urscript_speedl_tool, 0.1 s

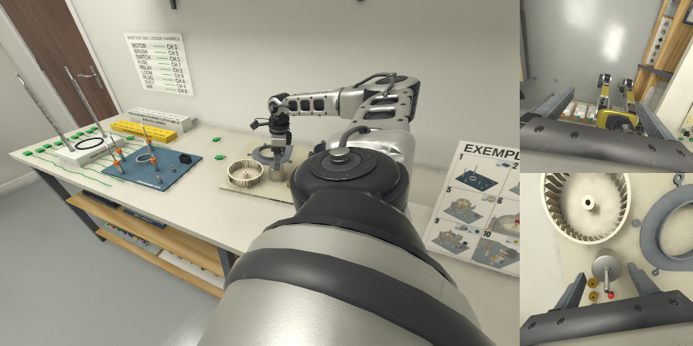R 62 391 575, 0 100 0, 6 0 100, 74. L -304 43 -131, 0 100 0, 40 0 91, 110. Base. Head -66 38. Camera 486, 0 61 79, 100 0 0

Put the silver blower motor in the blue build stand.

speedl(in_tool([-0.005, 0.005, 0.072, 0.00, 0.00, 0.00]), a=5) # right
rq_move(83) # right
speedl(in_tool([0.000, 0.000, 0.000, 0.00, 0.00, 0.00]), a=5) # left
rq_move(0) # left
set_base([0.000, 0.000, 0.00])
set_head([0.00, 0.00])
